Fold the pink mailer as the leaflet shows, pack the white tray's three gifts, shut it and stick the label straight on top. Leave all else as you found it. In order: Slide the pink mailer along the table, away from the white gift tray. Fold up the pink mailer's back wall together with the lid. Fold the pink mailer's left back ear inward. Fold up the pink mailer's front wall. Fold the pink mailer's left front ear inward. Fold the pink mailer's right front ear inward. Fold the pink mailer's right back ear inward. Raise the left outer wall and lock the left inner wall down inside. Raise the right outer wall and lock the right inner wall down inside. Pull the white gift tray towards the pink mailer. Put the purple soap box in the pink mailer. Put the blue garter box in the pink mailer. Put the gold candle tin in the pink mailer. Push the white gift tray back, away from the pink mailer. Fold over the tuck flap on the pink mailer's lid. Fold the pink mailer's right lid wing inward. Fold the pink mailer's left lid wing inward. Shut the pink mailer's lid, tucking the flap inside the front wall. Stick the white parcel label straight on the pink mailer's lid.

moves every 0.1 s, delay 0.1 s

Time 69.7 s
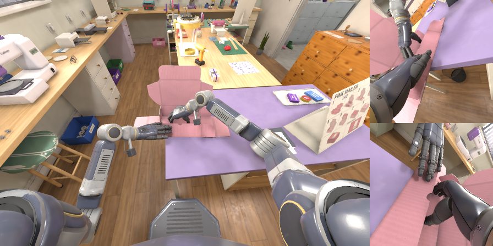C551 R492639360500599515400498508078t515501624i521593626m504595625r488595622l472596607e574599303 L461642332511599510418515444028t555396574i526360602m505347602r490356599l460376584e417628248 E498551

Li500497496m498501501r483498495
Rt507502501i504503500 L500504499494500500500i500501500m498500500r483498494l500501501
L499498489493503495500i500497496m500500501r482497493
Rt508501501 L497493481493506490500r483497491
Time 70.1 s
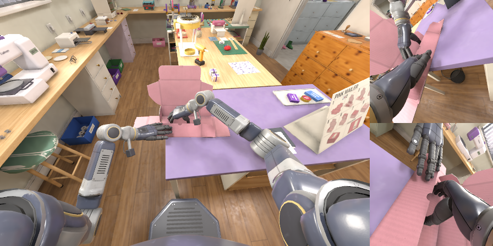C551 R492639360500599515400498508078t515501624i522594626m504595625r488595622l472596607e574599303 L461641330514599508418516446027t555396574i526361602m503347602r484355598l460377585e417628248 E498551

Ri502502499 L495494477494507489500r488497491
L494498475495506489500m501500500r493497491
Rt506500500i500502499 L491504475497505491500i500501500r497498493e516505483
R502514496 L487507478499506494500i500498497r500501500
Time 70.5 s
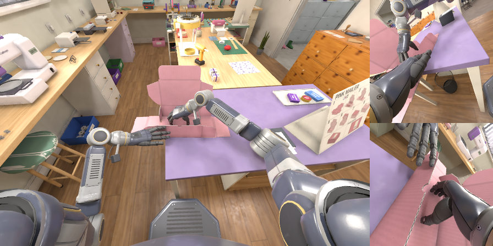C551 R492639360500599515400499507079t516500625i523594625m504595625r488595622l472596607e574599302 L459639320530595501416527453028t556396574i526359600m504347602r469351587l460378586e421630242 E498551

R502512494 L478503482501506498500r503502503
R502509493 L471498485502507501500r501502503
R502506492i501502500 L466494487503508503500i501496495r503501503
R502503490t508499500i501502501 L464492488503508503500r507501505
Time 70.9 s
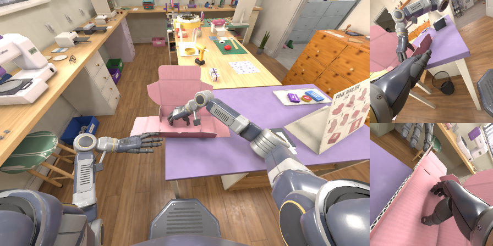C551 R492639358500599515400499507080t514501624i522595625m504595625r488595622l472596607e575599301 L448640312532595500413530462028t556396574i526360601m504346602r471352589l460378586e422630237 E498551

R501500491i500501501 L463491489503507503500r509501506
R501497492i500499501 L464491490503507504500i500501500r508501504e473487499
R501495493 L465492490503507504500i500497496r505502504e472485498
R501493493t496500500i499497500m500499500r500499500l500499500 L465492489503507503500r502502503e472483496
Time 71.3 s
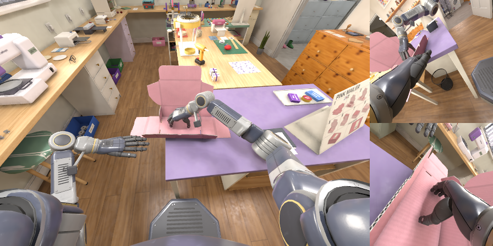C551 R492638355500599514400499507081t522500624i522596626m504595625r488595622l472596607e576600300 L432636308527596502407527473027t556396574i526361602m504346602r481353594l460378586e412625236 E498551

R502493492t494500500 L468493490503507503500e472481494
R505495488499499500500t494503500i499496500m500497500r500497500l500498501 L475495493503505503500e475482493
R510498481498497500500t497507500i500499500m500499500 L487497496e486489496
R514501477497496500500t499502500m500498500l500497501 L497499498i500501500
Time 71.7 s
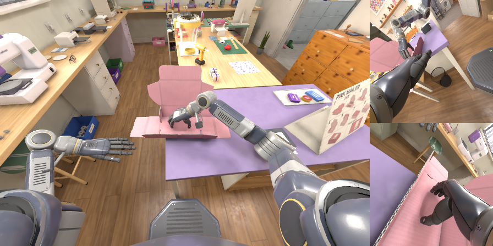C551 R494636351500599513400499506077t516501624i521593626m504593625r488593622l472595607e578600299 L419633305524597504405524483028t556396574i526359600m504346602r482355597l460378586e400618234 E498551

R514504477497495499500t500506500i500497500m500498500r500497500 Li500497496
R511508482497496499500t501518500i500490501m500494500
R505514490t499500500i500497500m500498500 L501500500500501500500
R502516496t499495500l501498501
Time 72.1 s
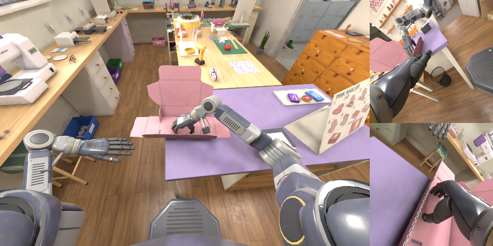C551 R498639342500600509400500500059t516513625i521587626m504589625r488590622l472592608e583603294 L419633305524597504405524483028t556396574i526359601m504346602r482355597l460378586e399617233 E498551

R502513498t499490500i500504499m500501500 L500500499i500501500
Rt500489500i501505499 Li501497496
Rt501487500i501506500l500501500
R503513500t501486499
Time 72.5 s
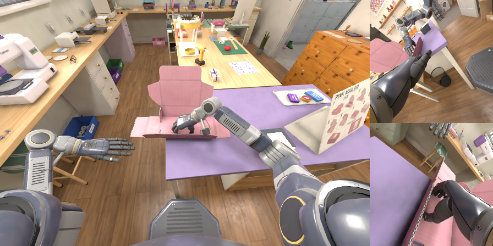C551 R498639343500600509400500500060t514512624i520586625m504589625r488590622l473590609e583604294 L419634305524597504404525483028t556396574i526360602m504346602r482355597l460378586e399617235 E498551

Rt502484499i502507500 Li500497496
Rt502486499 Li500501500
Rt502490499i502507500 Li500497496
Rt502490499i502508500 L501500500
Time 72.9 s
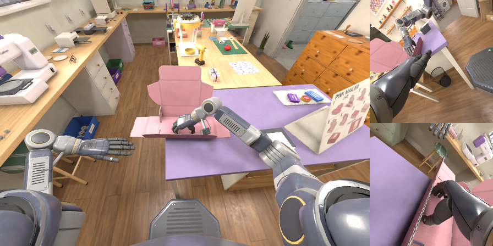C551 R498639343499600509400499500073t515501624i521587625m504589625r488590622l473591608e583605293 L419634305524597504404524483027t556396574i526361602m504346602r482355597l460378586e399617235 E498551

R501512499t501496500
Rt501498500
Rt500504501i500502500m500499500 Li500501500
Rt500513502i500497501m500497500 Li501496495
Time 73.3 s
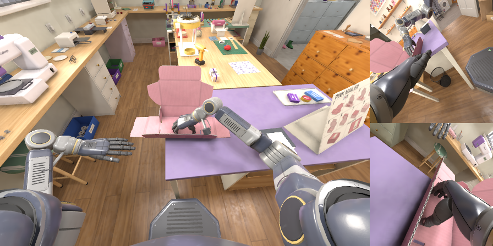C551 R498639343498600509400498500077t515497624i521588625m504589625r488590622l473591608e583605293 L419634305524597504404524483028t556396574i526359600m504346602r482355597l460378586e399617234 E498551

Rt500521501i500492500m500495499 Lt507505503i500499499m500501501
Rt501524500i500491500 Lt521526516i498509509m500508508r501504505
Rt501523500 Lt518555534i496522518m500521516r502510510l503503504
Rt502522499 Lt490580544i495530520m500534519r504525519l507510511
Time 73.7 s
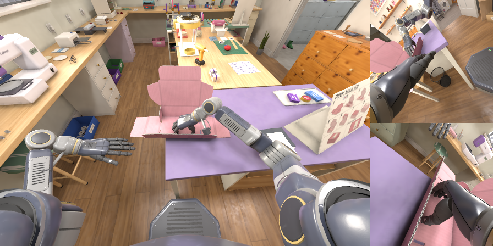C551 R498639343499600509400499500068t514503624i520588625m504585624r488590622l473591608e583605293 L419634305524597504404524483037t570410584i525365607m504352607r483357600l460378586e399617235 E498551

Rt502520499 Lt445589534i497521512m500531513r504530518l510517516
Lt441564516i499512506m500523507r503519511l508512510
Lt464532502i500506503m500513503r502514505
Lt490514497r501508503l502502502
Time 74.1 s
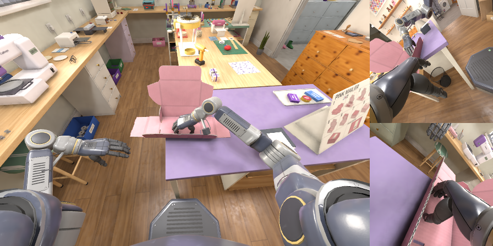C551 R498639343499600509400499500060t514512624i520588625m504585624r488590622l473591608e583604294 L419634305524597504404524483096t523504626i521391623m504388624r487386619l471393600e399617235 E498551

Rt502511500m500500501 L501499500499499500500t495502499i500504501m500506500r500508502l501504503
Rt501504501i501495501m500501501 L503498501496495497500i500504501m500505500r500505501l501503502
Rt501498501i501497501m500502501 L504498504492490494500t496497501i500504501m500503500r500502500l501503502
Rt501495500i501499500m500503500 L505498505490488492500m500503500r500503500l500503501
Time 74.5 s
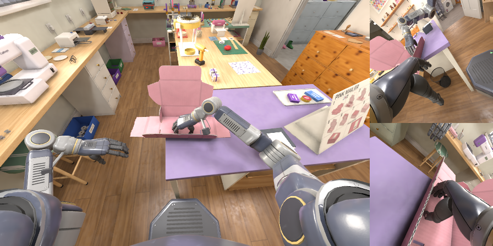C551 R498639343500600509400500500054t514517624i520587625m504585625r488590622l473591608e583604294 L420633305527596501406527477096t516510624i521397625m504396625r488396622l472397603e399617235 E498551

Rt501493500i501500500 L506498504489488492500t500498500i500502500r500502500l500502501
Rt501493500i501501500 L507497504489487492500t500496501i500503501m500501500r500503500
Rt500492501m500501500 L506497504490487492500t500499500i500502500m500502500r500501500l500497499
Ri500502500 L506498504490487491500t500496501i500503501r500502500l500501501
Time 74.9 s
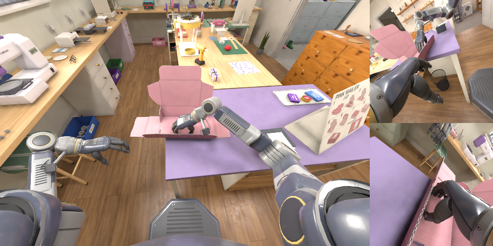C551 R498639343499600509400499500057t515515624i520586625m504588625r488590622l473591608e583604293 L423632307539592492417532455092t515506625i521400626m504398625r488399622l472399604e402619235 E498551

Rt500491501m500501500 L506498504489487491500t500500499i500501500l500499500
Ri501503500 L506497504489487492500t500499500r500503500l500504502
L506497504490487492500t500494501i500503500m500503500r500504500l500504502e507504495
Rt501491500 L507498503490488492500t500499500i500501500m500501500r500503500
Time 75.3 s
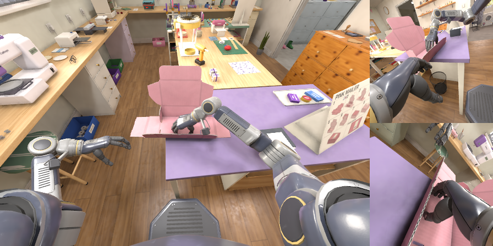C551 R498639343500600509400500500057t514515624i520585625m504589625r488590622l473591608e583604294 L425631308553584487432533434089t515504625i521402626m504400625r488401622l472402605e406622234 E498551

L507498503489488492500t500495500i500501500m500502500r500503500l500501501
L506498504489487492500t500503499m500502500r500501500
L506498504490487492500t499500500r500502500l500501500
Rt500490501 L506498503490487492500t500494500i500504500m500503500r500502500
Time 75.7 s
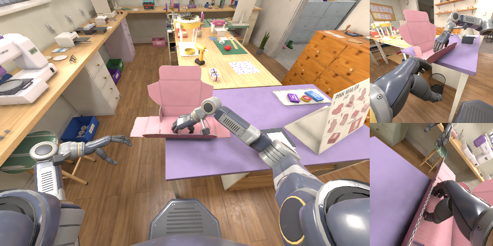C551 R498639343499600509400499500057t515515624i520586625m504589625r488590622l473591608e583604294 L428629310566574486451528418083t515501625i521404626m505403625r488404622l472404607e410624232 E498551

L506498503489487492500t500496499i500503499m499505500r500503500l500502501
L507498503489488492500t500498499i500503499l500501501
L507498503490488492500t500498500i500501500m500503500r500502500l500502501e524510503
L507498503491489493500t500500501i500502500m500502500e529511507
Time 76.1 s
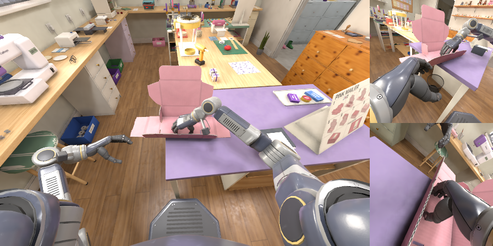C551 R498639343500600509400500500057t515515624i520586625m504589625r488590622l473591608e583604294 L431628311577563488471519406075t515498624i521408625m504408625r488407622l472406607e417627231 E498551

L507499502491490493500t500499500i500502500m500502500r500502500e527509508
L507499502492491494500t500496500i500503500m500501500l500501500e525508507
L508499502493492495500t500501499i500502500m500502500l500503501e524507507
L515500505493492495500t500499500i500502500m500501500r500503500e530506509
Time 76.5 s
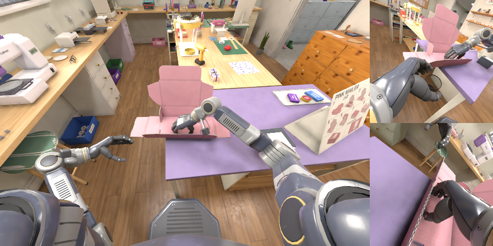C551 R498639343500600509400500500057t514515624i520586625m504589625r488590622l473591608e583604294 L435627312585552494489507401070t515495624i521411625m504410625r488409622l472408608e432632235 E498551

L523502507493491495500t500494500i500505500m500503500r500505500l500504501e538505510
L528504507495494496500t500496500i500504500m500505500e538503508
L529505508t500495500m500502500r500504500l500503500
L524504513t500499500i500501500m500501500r500501500
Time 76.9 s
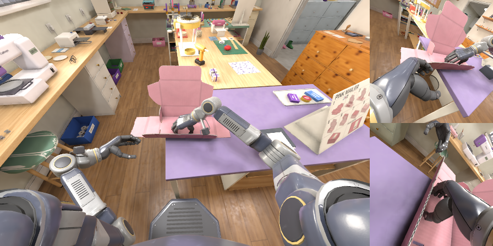C551 R498639343500600509400500500057t515515624i520586625m504589625r488590622l473591608e582604294 L444628315588547498497500400062t515491624i521415625m504413625r488413622l472412609e444634237 E498551

L516503520t500496500i500503500m500501500r500501500
L510502526t500501500i500501500m500502500
L507500529t500501500
L510500528500499500500m500501500
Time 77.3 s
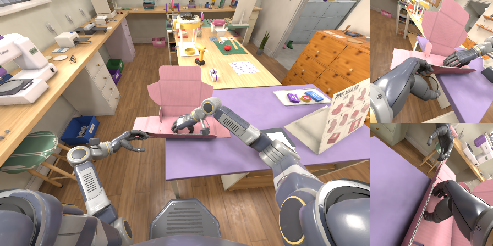C551 R498639343500600509400500500057t515515624i520586625m504589625r488590622l473591608e582604294 L451630324588547497497500400059t515490624i521417625m504415625r488415622l472413609e443634238 E498551

L516500525t500499500i500501500m500502500r500502500l500501500
L523500520t500496500i500503500m500501500
L528500514t500491500i500504500m500502500r500504500l500504500
L530500508t501485499i500506500m500504500
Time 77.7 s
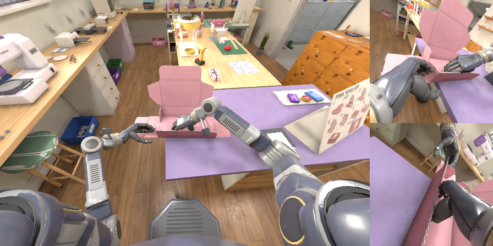C551 R498639343500600509400500500057t515515624i520585625m504589625r488590622l473591608e583604294 L458629334588547498498500400055t515488624i521420625m504417625r488416622l472415609e434633240 E498551

L528500504t501485498i500507500m500505500r500507500l500507500
L525500503t501487497i500508499m500507499
L523500503t500499500i500502500m500503500r500507500l500506500
L515500502t499501501i500502500m500504500r500508500l500507500
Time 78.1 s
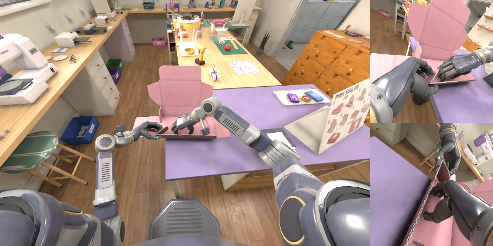C551 R498639343500600509400500500057t515515624i520586625m504589625r488590622l473591608e582604294 L469630336588547498498500400031t516472622i520428625m504424625r488423622l472422609e437633240 E498551

L507500501t500499500i500503500m500503500
L503500501m500504500r500505500l501505500
Lt500496500i500503500m500503500
L501501501t500495500i500503500m500503500r499502500l500502500
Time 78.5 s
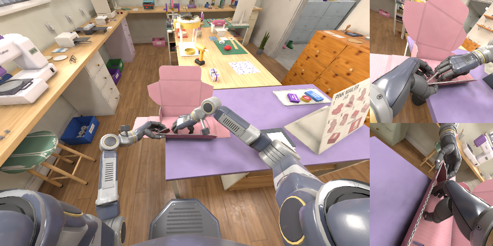C551 R498639343500600509400500500057t515515624i520586625m504589625r488590622l473591608e582604294 L472630337588547498498500400030t515473623i520430625m504427625r488431622l472429609e438633240 E498551

Lt501494499i500504499r499502500l500502500
L502500501t501492498i500506499m500503499r500503500l500503500
L502500502t501491498i500506499m500504499r500503500l500503500
Li500505499
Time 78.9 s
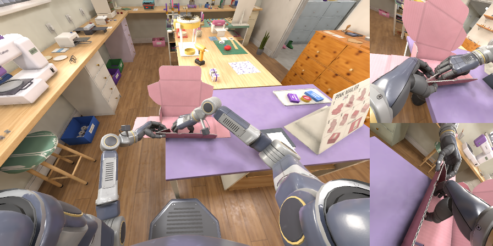C551 R498639343500600509400500500057t515515624i520586625m504589625r488590622l473591608e582604294 L473630337588547498498500400022t516469623i520434624m504431624r487434622l472432609e437633240 E498551

L501501501t500493498i500504499m500503500r500502500l500502500
L502501502i500505499m500502500r500502500l500502500
Lt499495499m500502500r500502500l500502500
L501500502t499500501i500502501m500500501l500502500
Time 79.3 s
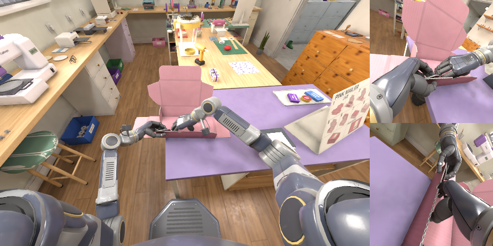C551 R498639343500600509400500500057t515515624i520586625m504589625r488590622l473591608e582604294 L473630338588547498498500400013t516464622i520438624m504434624r487437622l472435609e437633240 E498551

L501500502t499502501i500500501r500502500
L502501502t499500500m500501500r500502500l500502500
Lt500498500i501501500m500502500r500503500l500502500
hold
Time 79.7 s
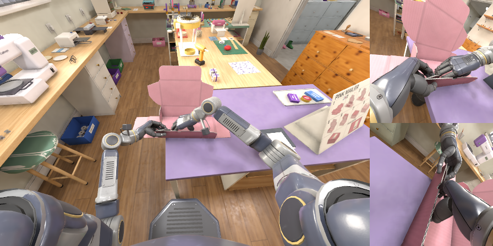C551 R498639343500600509400500500057t515515624i520586625m504589625r488590622l473591608e582604294 L473630339588547498498500400015t515466623i521438625m504435625r487439622l472437609e436633241 E498551

Lt500497500
Li500502500m500501500r500501500l500501500
Lt500496499l500502500
Li500502500m500502500r500501500
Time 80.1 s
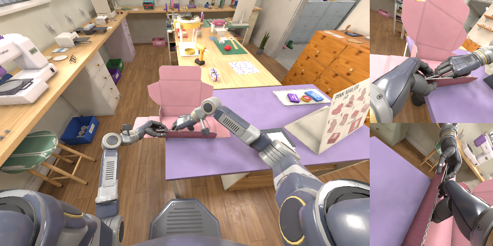C551 R498639343500600509400500500057t515515624i520586625m504589625r488590622l473591608e582604294 L473630339588547498498500400014t515466623i521439625m504437625r487441622l472438609e436633241 E498551

Lt501495499i500502499r500502500
hold
Lm500501500l501501500
Lt501494499i499502500
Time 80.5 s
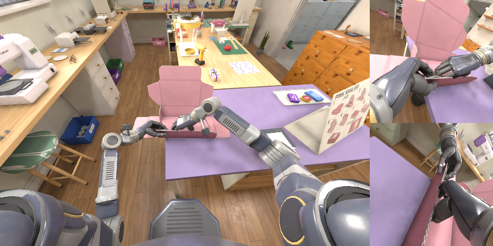C551 R498639343500600509400500500057t515515624i520586625m504589625r488590622l473591608e582604294 L473630338588547498498500400011t515465623i521440624m504438625r487442622l472440609e436633241 E498551

Lt501493498i499503500m500502500
Lt501491497i500504499m500502499
Lt501490496i500504498
Lt502489496i500504498m500501499
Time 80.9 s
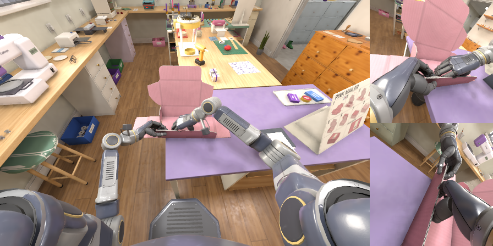C551 R498639343500600509400500500057t515515624i520586625m504589625r488590622l473591608e582604294 L473630338588547498498500400007t515463623i521442624m504440624r487442622l473441609e436633241 E498551

Lt502489496
L501500503t502488496i500505499m500501500r500501500l500501500
L501500504t501491497i500504499r500502499
L501500504t500497499i500501500r500501500l499500500
L501500505t500499500i500499500m500499500r500499500l500499500
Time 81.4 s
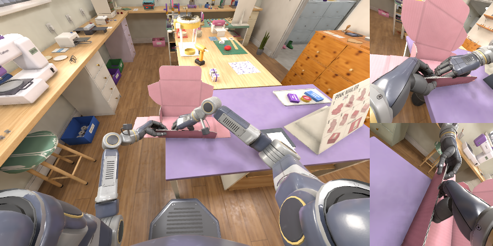C551 R498639343500600509400500501057t515515624i521586625m504589625r488590622l473591608e582604294 L473630339588547498497500400007t515464623i521443624m504442624r487443622l473442609e435633241 E498551

L501500505t500500499i500497500m500497500r500497500l500497500
L501501505t501497499i500499500m500499500r500499500l501499500
L501501505t501497499i500499500m500498500r500498500l500499500
L501501505t501498499i500496500m500496500r500495500l500496500
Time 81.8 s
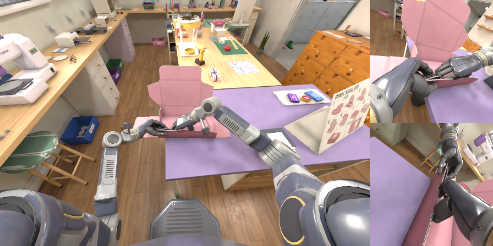C551 R498639343500600509400500501057t515515624i521586625m504589625r488590622l473591608e582604294 L473630340588547498498500400015t515470624i521441624m504440624r487441622l473440609e434633242 E498551

Lt500504500i500489501m500491501r500487500l500490500
L501501504t500501499m500495501r500491500
L501500504t500506499i500486500m500492501r500490500l500489500
L499500504t500504500i500490500m500495501r500496500l500494500
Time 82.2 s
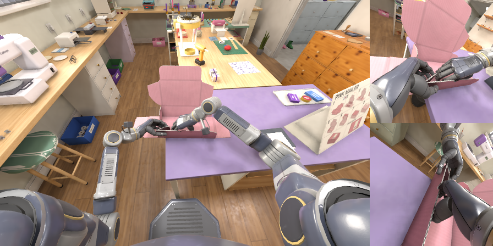C551 R498639343500600509400500501057t515515624i521586625m504589625r488590622l473591608e582604294 L473630342588547498498500400030t515477624i521430625m504433625r487431622l473430609e432633243 E498551

L495500504t500509500i500490500m500490501r500491500l500491500
L489500505i500498500m500494500r500495500l500495500
L485500505t500511500i500496501m500491500r500491500l500493500
L483500504t500507500i500499501m500495500r500496500l500495500e486496504
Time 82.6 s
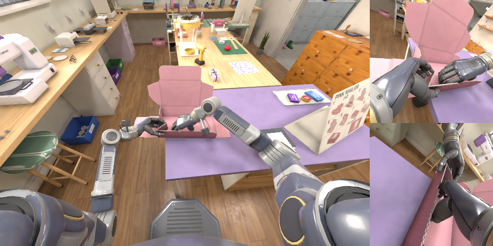C551 R498639343500600509400500500057t515515624i520586625m504589625r488590622l473591608e582604294 L470630344588547498498500400050t515487624i521420625m504423625r487422622l473421609e429632244 E498551

L479500503t500508499i500496500m500494500r500494500l500493500
L475500502
L473499502
R503512500 L471499501t500497501
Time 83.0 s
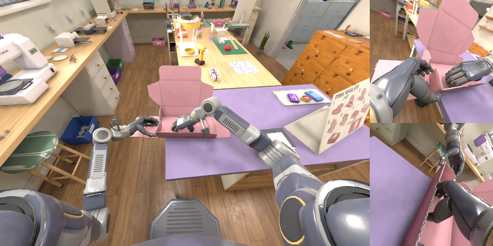C551 R498639343500600509400500500057t515515624i520586625m504589625r488590622l473591608e582604294 L460630345588547498498500400065t515496623i521416625m504416625r487416622l472413609e424630246 E498551

R504510501 L473498501501502501500t500495501
R505506503500500500500 L477495501502504503500
R506497508501501500500 L484491502504507505500
R507487513501502500500e503491506 L491488502507510507500
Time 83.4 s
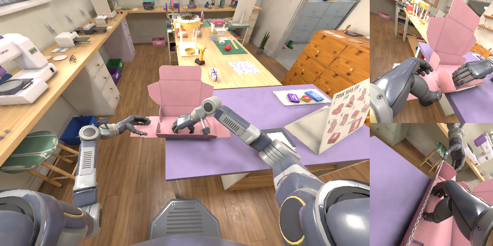C551 R499639343500600509400500500063t515510625i522588625m504589625r488590622l473591608e583604294 L448628345587549496494503400061t515492624i521416625m504416625r487415622l472413609e418628248 E498551

R506477514501503501500t500496499i499501500m500501500e503486510 L494486502509511509500
R505472513502503501500e503485510 L495484502509512509500
R505472512502503500500 L496484502509513509500
R506473513502503500500 L497485502510513510500
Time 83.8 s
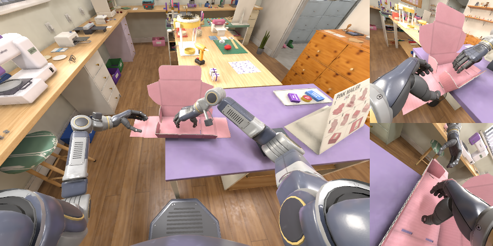C551 R501629349500599511400499504070t514504624i521589625m504589625r488590622l473591608e584599296 L445622346578561488475513404060t515491624i521416625m504416625r487415622l472413609e408622254 E498551

R507475513501503501500 L498486503510513510500
R507476511500504502500t501501500i500499500m500499500 L500486503509513510500
R509479506499505503500 L504488503509513509500e487482518
R512483500497506504500r500499500l500499500 L508490503509513509500
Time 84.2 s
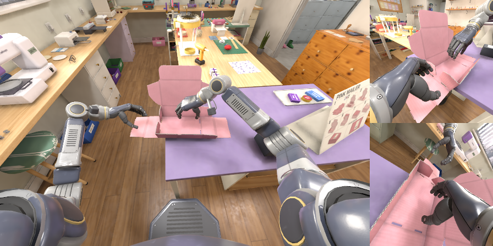C551 R504618354499599512401498510070t515504624i521589625m504589625r488590622l473591608e584593299 L444617347565574483454521414060t515491624i521416625m504416625r487415622l472413609e402615262 E498551

R514487496496508505500 L512491504509512509500
R515490493495509506500t500502500i500499500m500499500r500498500l500499500 L515493505509512509500
R517492491494509507500 L517494505509512509500
R518493489493510507500t500502500e514508484 L519495505509512509500
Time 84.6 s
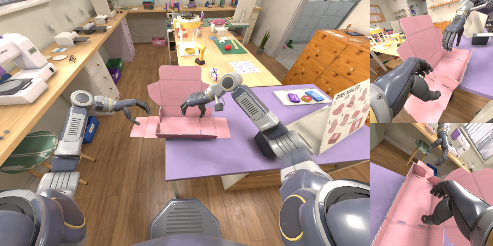C551 R510613352492599506403490523068t515505624i521588625m504588625r488588622l474586610e588594296 L449614350551584483435525428060t515491624i521416625m504416625r487415622l472413609e398609270 E498551

R518493489493510507500i500499500m500499500l499504499 L520495505510513509500
R518493489493510508500t500502500r500499500l499502499 L519494505510513509500
R517494488493510508500i500498500m500498500l499504499 L519494505509512510500
R517494488493510508500t500502500m500499500r500498500l500499500 L519495505509512510500
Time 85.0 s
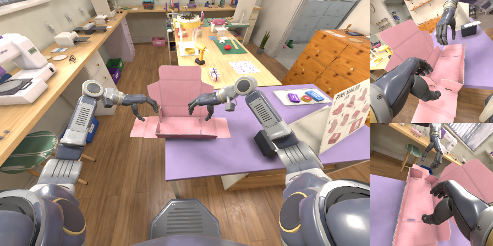C551 R517610347480598497410482539065t515507624i521587625m504587625r488587622l473588609e594599288 L456612352535593488419523446060t515491624i521416625m504416625r487415622l472413609e399604278 E498551

R517493488492510508500m500498500l500499500 L519496504509512509500
R517494488492510508500m500499500l500498500 L519496504509512508500
R517496487492511508500i500499500m500498500 L518498504508511508500e505487516
R516497487492511508500t500502500m500499500r500499500 L517500502507510507500e505488514
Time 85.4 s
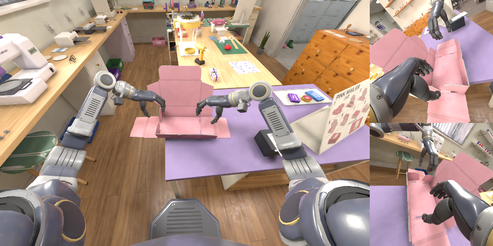C551 R524607342467594491420477555062t515508624i521586625m504586625r488586622l473587609e597605279 L464611355520598495408518465060t515491624i521416625m504416625r487415622l472413609e401598286 E498551

R514498486492511508500t500501500 L515502501506508506500
R512500486492511508500 L514504500505507505500
R511502486492512509500e498515474 L513506499504505504500
R510503485491512509500 L512508499504504503500
